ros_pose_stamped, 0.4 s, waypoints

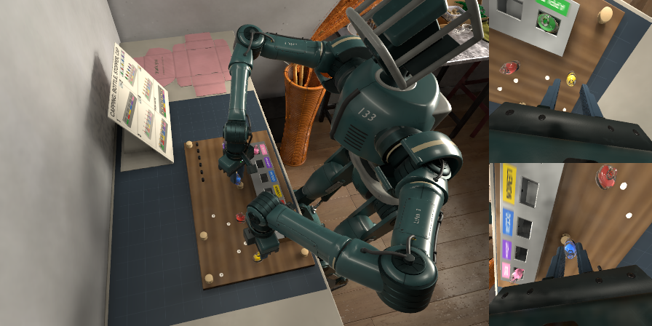R 443 -29 79, 1 0 -100, 83 55 0, 21. L 429 229 91, 0 0 -100, -15 99 0, 38. Base. Camera 551 572 914, -14 -61 -78, -98 22 0
right_pose: {position: {x: 0.4432, y: -0.0290, z: 0.0787}, orientation: {x: 0.473, y: 0.881, z: 0.001, w: 0.003}}
right_gripper: {position: 0.0212}
left_pose: {position: {x: 0.4295, y: 0.2290, z: 0.0907}, orientation: {x: 0.074, y: -0.997, z: -0.001, w: 0.001}}
left_gripper: {position: 0.0382}
base: {forward: 0.0000, left: 0.0000, turn_left: 0.000}

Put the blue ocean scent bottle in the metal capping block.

right_pose: {position: {x: 0.3564, y: -0.0295, z: 0.0962}, orientation: {x: 0.692, y: 0.722, z: -0.002, w: 0.000}}
right_gripper: {position: 0.0002}
left_pose: {position: {x: 0.4330, y: 0.2321, z: 0.0899}, orientation: {x: 0.041, y: -0.999, z: -0.001, w: -0.003}}
base: {forward: -0.0001, left: -0.0001, turn_left: 0.000}
